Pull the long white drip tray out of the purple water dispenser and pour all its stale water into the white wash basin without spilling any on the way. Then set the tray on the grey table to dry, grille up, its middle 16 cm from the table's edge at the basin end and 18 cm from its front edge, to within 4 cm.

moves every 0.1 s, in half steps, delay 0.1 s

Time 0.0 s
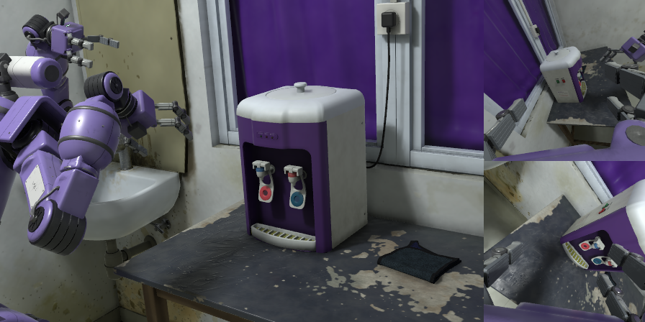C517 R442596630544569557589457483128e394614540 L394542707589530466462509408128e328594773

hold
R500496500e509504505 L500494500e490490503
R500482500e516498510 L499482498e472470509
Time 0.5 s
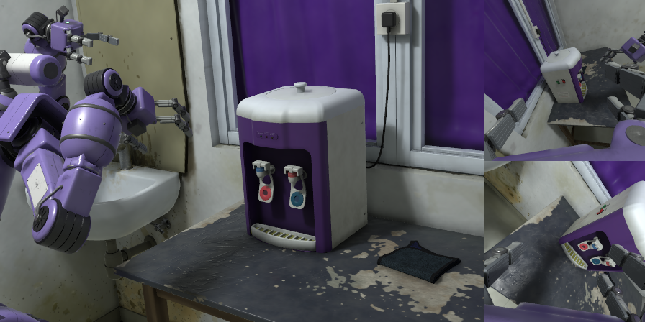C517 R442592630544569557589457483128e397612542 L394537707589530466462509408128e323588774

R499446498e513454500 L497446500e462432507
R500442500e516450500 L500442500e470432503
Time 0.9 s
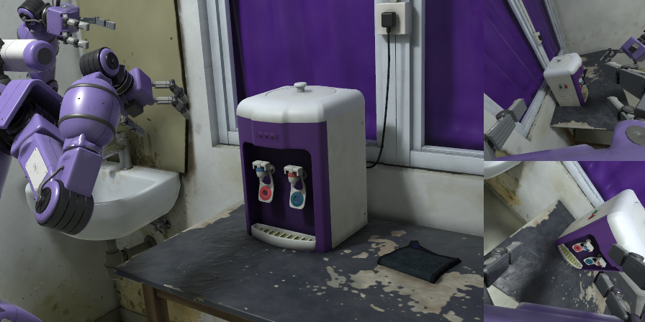C517 R442581630544569557589457483128e399604542 L393526707589530466462510408128e317576775

R498458501e510464503 L500458500e474450500
R500462500e510466503 L501462502e473454498
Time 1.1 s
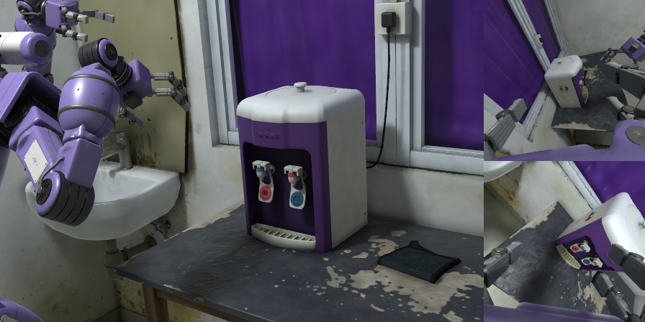C517 R442576630544569557589457483128e400599542 L393522707589530466462510408128e314570775

R501470502e505472503 L502472503e470462498
R501484502e504482505 L502486503498500501500e470474498
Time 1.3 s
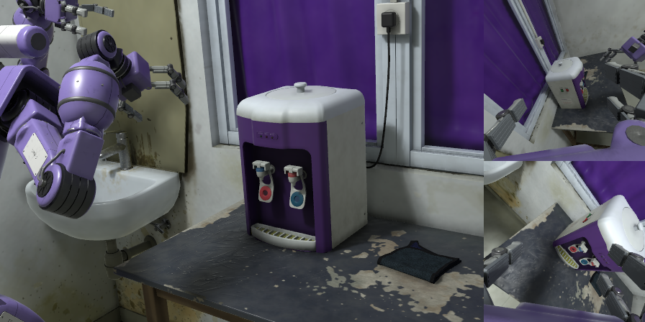C517 R442571630544569557589457483128e402594543 L394517707589530466462510408128e309562775

R501498502498500501500e504496505 L502500503e480490500
hold
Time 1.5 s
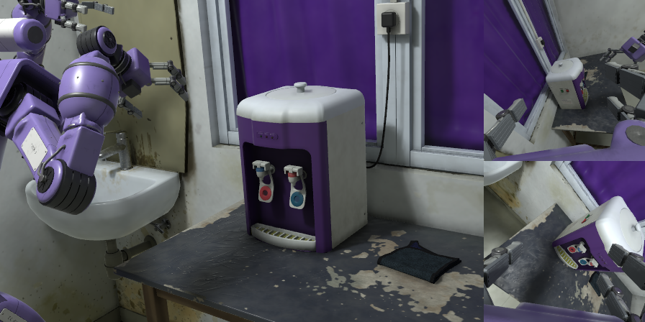C517 R442571630544569557589457483128e402593543 L394517707589530466462509408128e308561775

hold
hold
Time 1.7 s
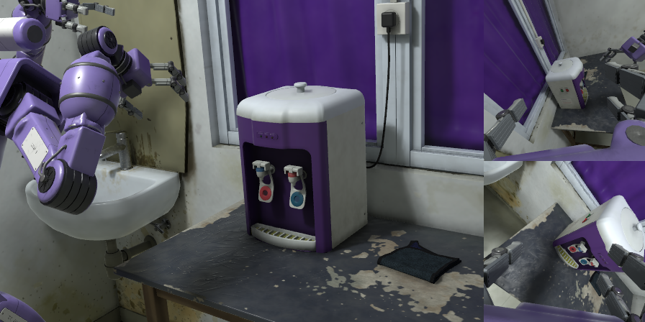C517 R442571630544570557589458483128e402593543 L394517707589530466462509408128e307561775

hold
R499500498500502500460
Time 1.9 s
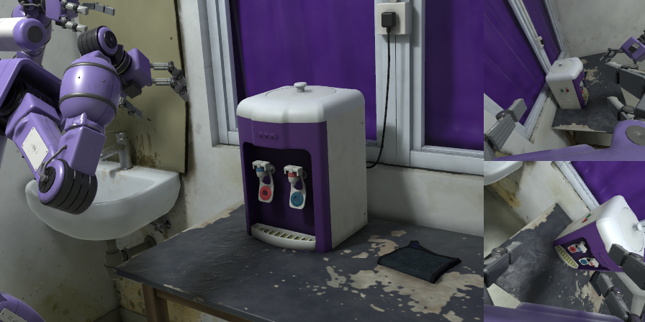C517 R442571630544569557589458483128e402593543 L394517707589530466462509408128e307561775

R500502497500504503460
R502506496500508510460
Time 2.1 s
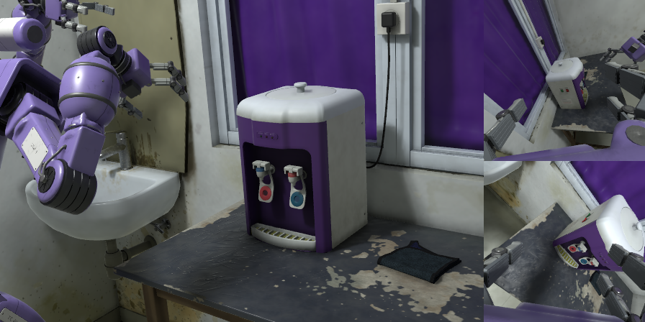C517 R442571630544570556589458482128e402593543 L394517707589530466462509408128e307561775

R505512493501512517500
R507518489500516523460
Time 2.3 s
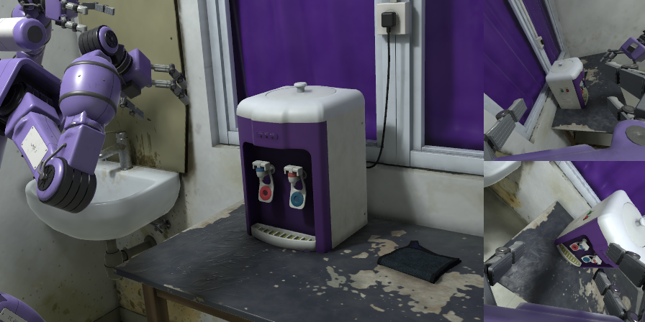C517 R443572629543572555590462479117e402592543 L394517707589530466462509408128e307561775

R507520487501520527460
R509520485501524527460
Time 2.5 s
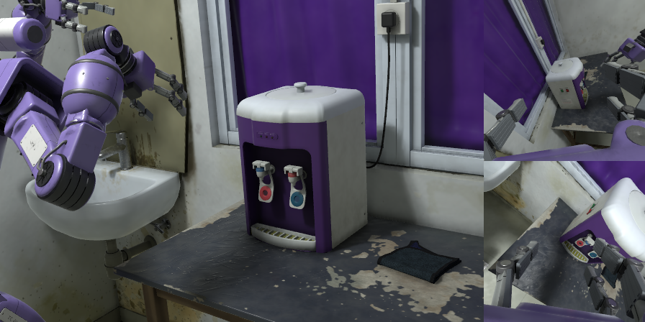C517 R443574628539576552592471472088e402591542 L394517707589530466462509408128e307561775

R510520487500526526460
R511518489500528526460
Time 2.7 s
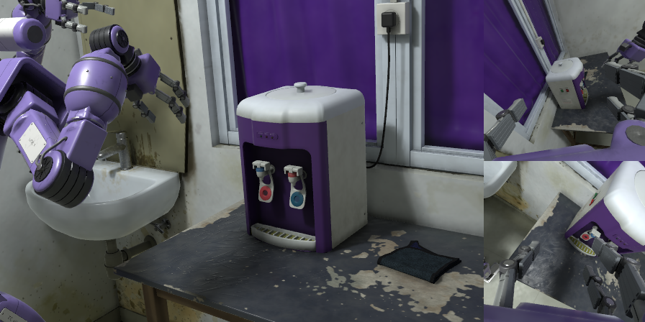C517 R445577626535580548591484461069e401587541 L394517707589530466462509408128e307561775

R514518489501528524460
R516520488501528524470
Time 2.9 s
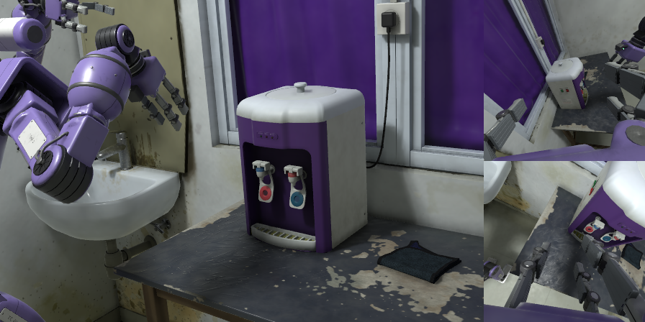C517 R446579625533583546588491454040e401586541 L394517707589530466462509408128e307561775

R516520488502528522500
R517520489502530522500
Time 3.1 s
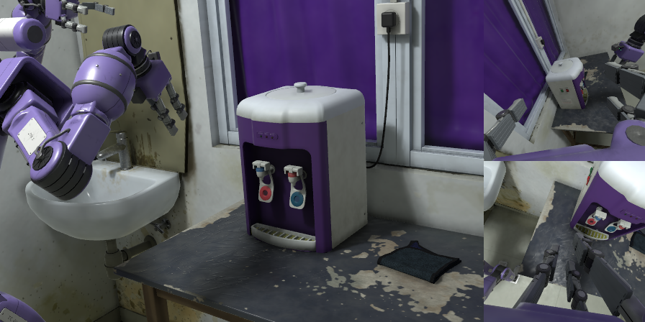C517 R448581624530585543583499444020e401584540 L394517707589530466462509408128e307561775

R518520491502530522500
R521520491502530519500
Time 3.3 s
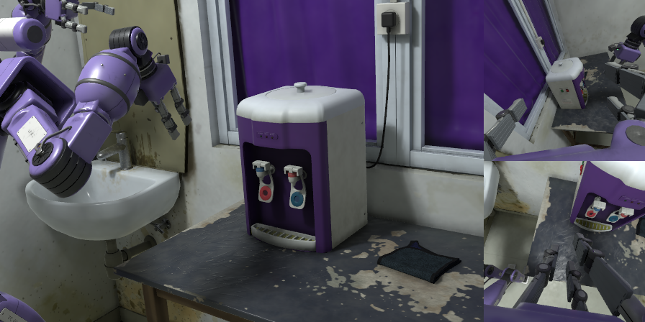C517 R450583623527587540576506435020e402582540 L394517707589530466462509408128e307561775

R521524491504532518500
R523524490504532518500
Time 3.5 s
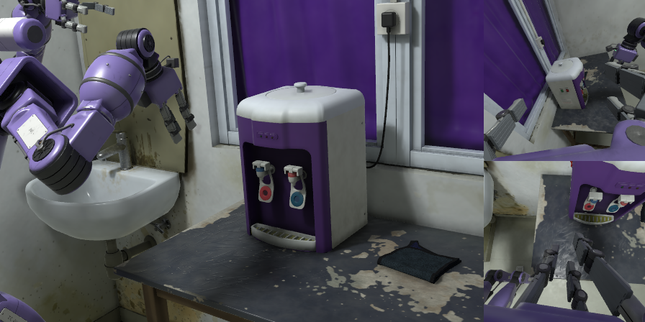C517 R453587621525589538564514424020e402580539 L394517707589530466462509408128e307561775

R524526492504532518500
R525528493504532518500
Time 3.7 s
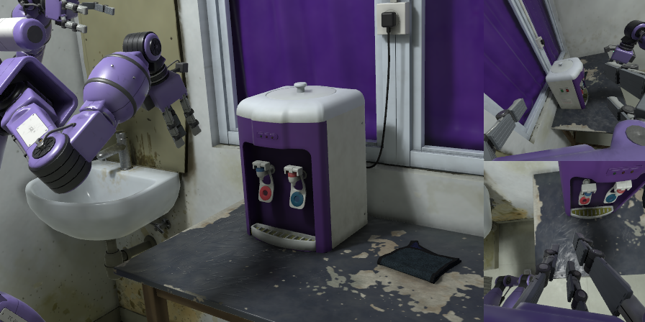C517 R455589621523590536556518419020e402580539 L394517707589530466462509408128e307561775

R527530492504534515500
R529534492505534513500
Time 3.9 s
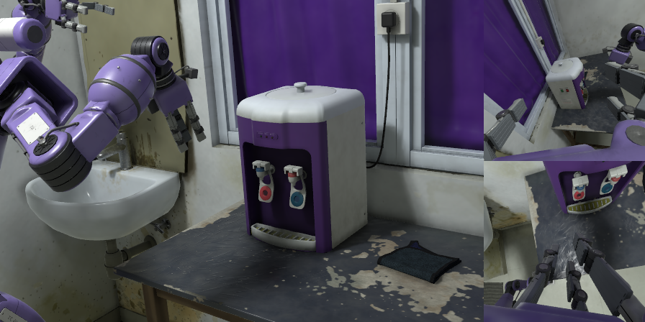C517 R458593620522591534540524412020e402579539 L394517707589530466462509408128e307561775

R531538491505534513500
R532540493505534513500
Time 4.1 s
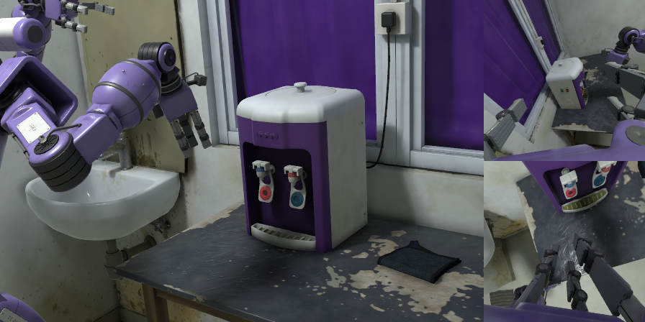C517 R461596619521592534531527409020e402579539 L394517707589530466462509408128e307561775

R533544494504534512500
R535548493506534511500
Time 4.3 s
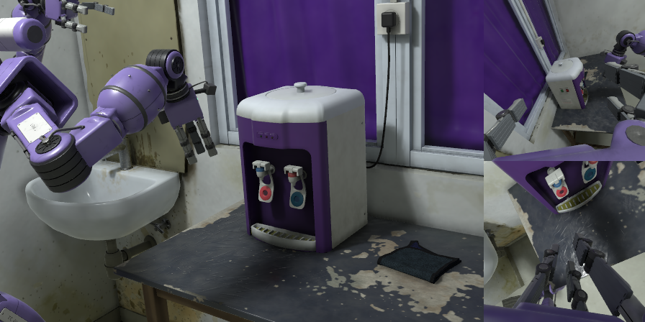C517 R466602618521592533513531406020e403579540 L394517707589530466462509408128e307561775

R538552493507534509500
R539558492509534511500
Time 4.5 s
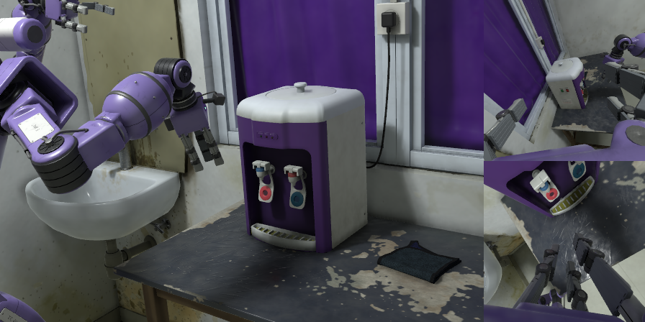C517 R469607617521592533503533406020e403580540 L394517707589530466462509408128e307561775

R542564492510534510500
R546570494511534507500
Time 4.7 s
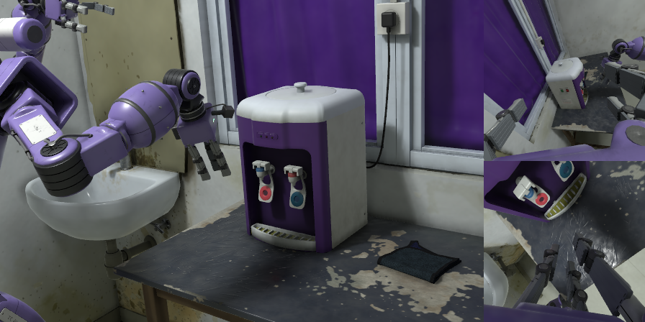C517 R475615616521592533485537408020e403583541 L394517707589530466462509408128e307561775

R549576495512534506500
R553582496514534505500
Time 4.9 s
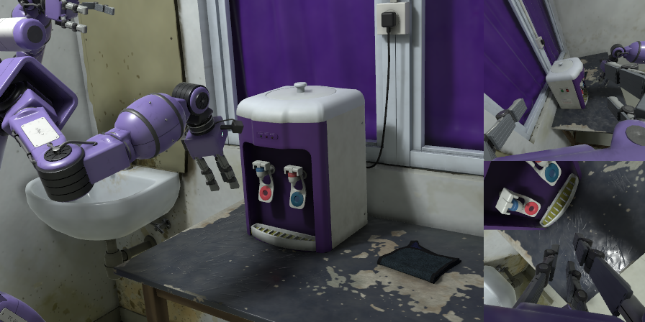C517 R480624616523591535472540413020e403587542 L394517707589530466462509408128e307561775

R556586497515532503500
R558586500517530499500
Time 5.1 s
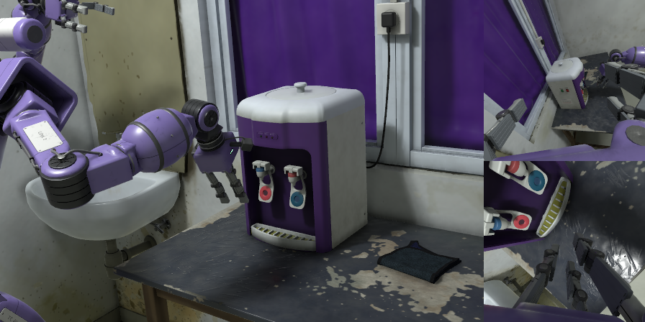C517 R486633615526589537461544419020e403592544 L394517707589530466462509408128e307561775

R558582503519528498500
R551570503519522495500
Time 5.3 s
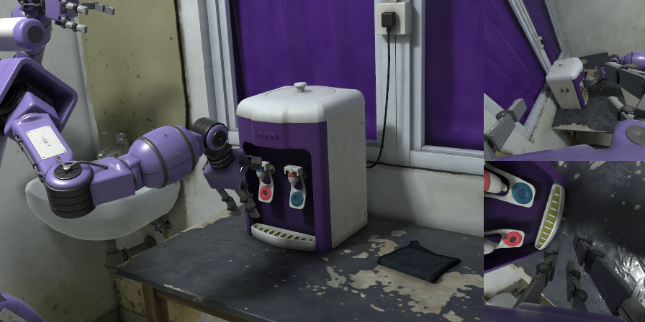C517 R493643615530587540453550427020e403599546 L394517707589530466462509408128e307561775

R544556504516516495500
R528534503511510494500
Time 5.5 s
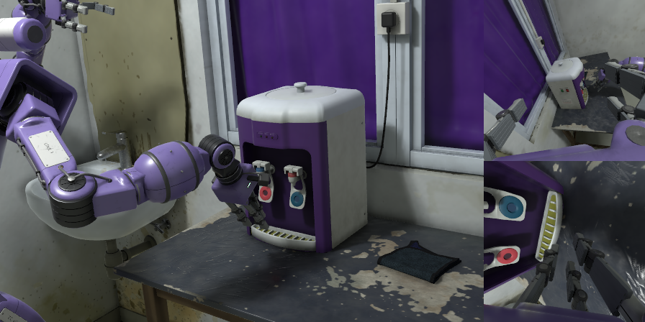C517 R497648615533584543450554433020e403602548 L394517707589530466462509408128e307561775

R514514502505506496500
R504504499
